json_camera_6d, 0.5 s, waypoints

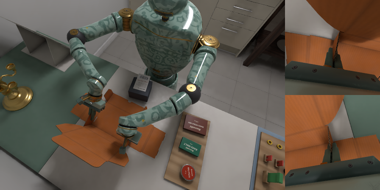R -277 122 784, -28 85 44, -89 -41 21, 2. L -65 228 746, -4 53 85, -88 -41 22, 2. Base. Camera 803, 1 -47 -88
{"right": {"position": [-0.277, 0.122, 0.784], "rotation": [-0.361, 0.332, -0.871, -0.888, -0.406, 0.214], "gripper": 0.002}, "left": {"position": [-0.065, 0.228, 0.746], "rotation": [-0.464, 0.743, -0.482, -0.885, -0.413, 0.216], "gripper": 0.002}, "base": [0.000, 0.000, 0.000]}

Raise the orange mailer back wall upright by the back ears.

{"right": {"position": [-0.278, 0.123, 0.785], "rotation": [-0.359, 0.335, -0.871, -0.889, -0.406, 0.211], "gripper": 0.030}, "left": {"position": [-0.065, 0.228, 0.747], "rotation": [-0.464, 0.734, -0.495, -0.884, -0.415, 0.213], "gripper": 0.000}, "base": [0.000, 0.000, 0.000]}
